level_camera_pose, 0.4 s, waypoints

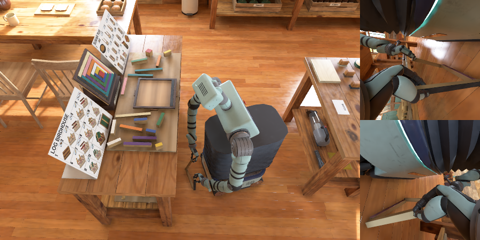R 92 1854 972, -34 89 -31, 64 -2 -77, 0, tips 9 33 103, 17 36 102, 4 53 107. L 106 1844 789, -59 81 2, 11 10 -99, 7, tips 14 -29 104, 18 -49 105, 4 -50 105. Base. Camera 2048, -1 80 60, 100 1 0
R523963493466589469564498423000t500500500i500500500m500500500 L526961447441581502511510401007t500500500i500500500m500500500 B500500500

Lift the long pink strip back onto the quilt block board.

R522963494459589481561512422000t506513495i500498499m500486493 L526961447443581486520497402000t504477491i498515493m500510496
